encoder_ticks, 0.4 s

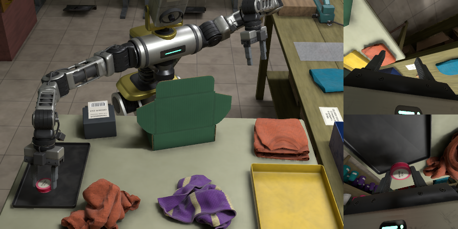R joints 97 76 -84 55 -102 82 -160, 455 -670 874, 26 -22 -94, 65 76 0, 51. L joints 151 68 -110 129 -68 95 -106, 332 255 1002, 34 0 -94, -24 97 -9, 80. Torso joints 251. Base. Camera 1613 -892 1916, -71 42 -57, 51 86 0
3147,2908,1091,2678,883,2981,222,51,3765,2826,791,3517,1279,3124,841,80,251,0,0,2048

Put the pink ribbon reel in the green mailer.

3191,2993,1120,2968,837,3123,497,48,3765,2827,791,3517,1279,3124,841,80,251,0,0,2048
